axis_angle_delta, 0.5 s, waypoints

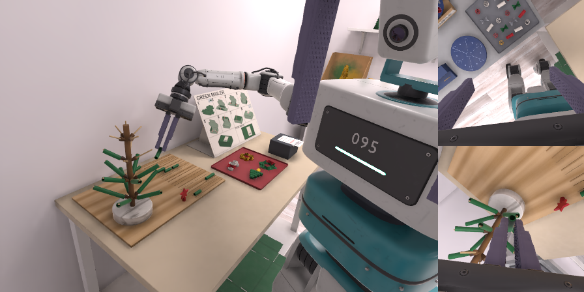R 366 -526 188, 45 35 -82, -85 45 -28, 11. L 352 121 502, 0 0 -100, 0 -100 0, 128. Base. Camera 544 249 581, -41 -80 -43, -91 42 8

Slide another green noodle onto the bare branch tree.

right position: 7.7 -1.3 8.2; rotation: -0.72 -0.15 0.68 29.8; gripper: 0.0
left position: 0.0 0.0 0.0
base: 0.0 0.0 0.0
